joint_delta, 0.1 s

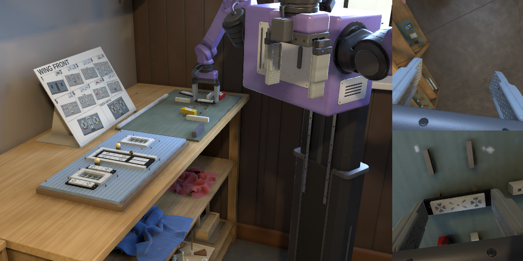R joints 53 139 54 96 122 40 -123, -79 -656 35, 0 1 -100, 58 -82 0, 88. L joints 164 62 41 114 -14 -121 81, 401 301 395, 0 0 -100, 0 100 0, 94. Torso joints 824. Base. Camera 947 816 600, -51 -77 -37, -83 55 -1

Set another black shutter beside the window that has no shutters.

R500500500500500500500500 B500500500
